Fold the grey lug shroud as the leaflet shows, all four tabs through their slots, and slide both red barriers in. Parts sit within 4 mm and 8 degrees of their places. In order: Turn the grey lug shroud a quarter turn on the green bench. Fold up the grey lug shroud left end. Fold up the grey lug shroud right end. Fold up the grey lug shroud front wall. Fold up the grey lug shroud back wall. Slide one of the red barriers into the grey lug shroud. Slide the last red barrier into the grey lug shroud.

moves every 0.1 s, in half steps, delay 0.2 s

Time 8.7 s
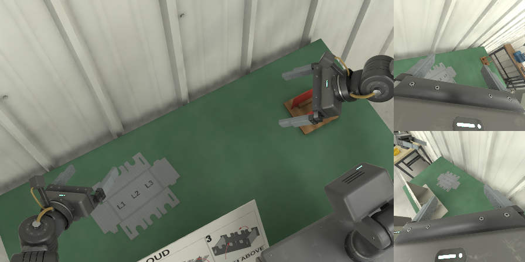C566 R540763379418557509513502599110e647723408 L432778344532547582592466483110e425768229

hold
R500494500 L500494500
R500482500e500482500 L500482500e500482500
R500462500e500464500 L500462500e500464500
R500446500e501450498 L501446498e499452502
R503444499e501450498 L503444499e497456505
R501446498e501450498 L502446501e497456505
R500450500e500450500 L499450502e499452502
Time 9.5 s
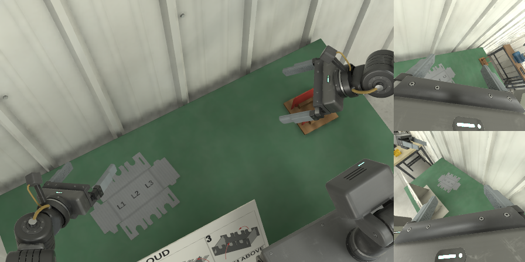C566 R540757379418557509512502599110e647718407 L432772344532547582592466483110e425763229

R500454500e500452500 L500454500e501450498
R500462500e499456502 L500462500e503448495
R501478498e498470503 L501476498e504460493
L500492500
hold
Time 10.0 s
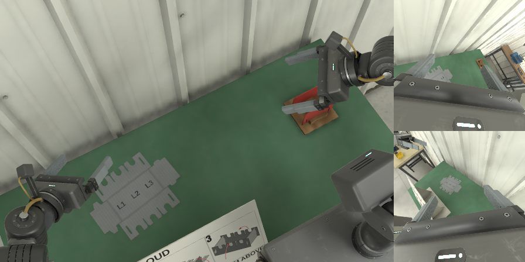C566 R540744379418557509512502599110e647704407 L432760344532547582592466483110e425750229

R499500502
hold
hold
R492516509499498497497 L506484501496498495500
R478534520499496497491 L512470503489496491500e480528547
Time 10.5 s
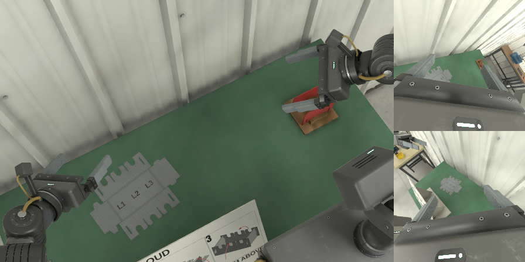C566 R539744379418557509512502599110e647704408 L431760344532547582592466483110e425749229

R462562535497492493500 L519452507480492483500e467534588
R454582544498490492494 L523446512474490477497e464518607
R450600549496488491500e471548531 L530448512469488474500e471492611
R454608544496488491493e456584541 L537460509465488476496e481462587
R456608541497488489500 L543478503463488479500e491442556
